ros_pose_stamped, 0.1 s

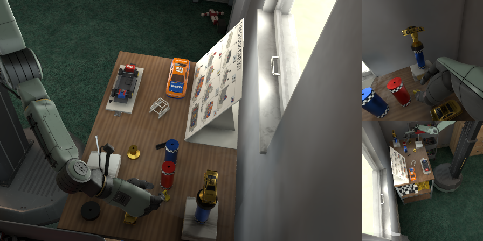R 670 -320 859, 38 60 -70, 85 -53 0, 12, tips 20 34 149, 21 78 150, 8 53 90, -13 48 80. Camera 760 -844 1850, -5 63 -77, 98 18 9
pose: {position: {x: 0.6701, y: -0.3200, z: 0.8592}, orientation: {x: -0.809, y: -0.445, z: -0.337, w: 0.187}}
gripper: {position: 0.0119}
thumb: {thumb_x: 0.0195, thumb_y: 0.0342, thumb_z: 0.1489}
index: {index_x: 0.0209, index_y: 0.0775, index_z: 0.1497}
middle: {middle_x: 0.0077, middle_y: 0.0528, middle_z: 0.0901}
ring: {ring_x: -0.0134, ring_y: 0.0481, ring_z: 0.0801}

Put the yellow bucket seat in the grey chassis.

pose: {position: {x: 0.6715, y: -0.3220, z: 0.8508}, orientation: {x: -0.811, y: -0.443, z: -0.334, w: 0.184}}
gripper: {position: 0.0118}
thumb: {thumb_x: 0.0195, thumb_y: 0.0341, thumb_z: 0.1491}
index: {index_x: 0.0206, index_y: 0.0775, index_z: 0.1502}
middle: {middle_x: 0.0074, middle_y: 0.0521, middle_z: 0.0894}
ring: {ring_x: -0.0134, ring_y: 0.0481, ring_z: 0.0794}
